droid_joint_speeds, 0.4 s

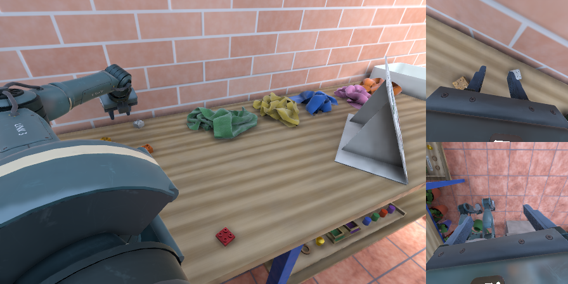R joints 130 68 -93 116 -60 113 -127, 330 -301 278, 0 0 -100, 0 -100 0, 110. L joints 88 104 -93 66 -118 65 60, 217 858 85, 0 59 -81, 100 0 0, 48. Torso joints 300. Base. Head 54 34. Camera 81 71 446, 49 67 -57, 81 -59 0

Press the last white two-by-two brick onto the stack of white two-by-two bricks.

[0.00, 0.00, 0.00, 0.00, 0.00, 0.00, 0.00, 0.00, -0.16, -0.66, -0.09, -0.65, -0.26, 0.19, 0.79, 0.57, 0.000, 0.000, 0.000, 0.000, 0.00, 0.00]
